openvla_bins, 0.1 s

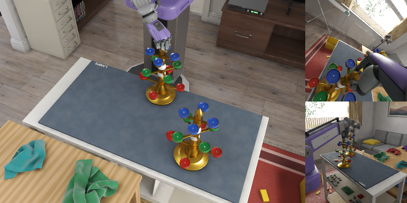R 44 -230 1325, 0 65 76, 73 53 -44, 8, tips 14 27 122, 16 66 123, 7 34 82, -8 31 75, -17 31 66. Base. Camera 1163, 0 -65 -76

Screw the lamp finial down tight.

128 128 128 128 152 156 0 128 128 128 128 128 128 128 128 127 128 128 128 128 128 127 128 128 128
